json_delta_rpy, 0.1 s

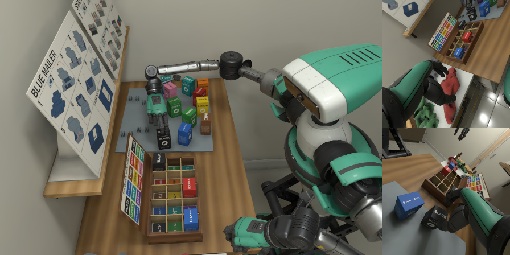R 550 -317 118, -2 16 -99, -7 99 16, 56, tips 15 12 124, 24 82 125, 6 82 125, -10 40 66, -21 39 59. L 376 297 243, 0 0 -100, -77 64 0, 60, tips 15 -9 125, 24 -84 126, 6 -84 125, -10 -40 66, -21 -39 59. Base. Camera 571 683 1026, -10 -73 -68, -99 14 -1

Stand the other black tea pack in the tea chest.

{"right": {"position": {"x": 0.3, "y": -0.1, "z": -3.5}, "rotation": {"roll": -0.1, "pitch": -0.5, "yaw": 0.0}}}
